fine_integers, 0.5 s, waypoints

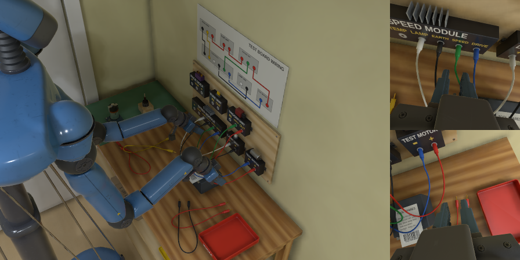R 601 -193 189, 55 -8 -83, -14 -99 0, 22. L 706 129 157, 67 0 -74, 0 -100 0, 22. Base. Camera -58 -1029 1437, 40 62 -68, 84 -54 0
60064,-19316,18857,29581,-2108,9003,2215,70625,12851,15708,-29320,36,-11258,2249,0,0,0

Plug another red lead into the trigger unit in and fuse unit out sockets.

61821,-18800,6022,29445,-2709,8875,2215,56857,13093,15348,-27771,-4492,-11173,2249,-20,8,2
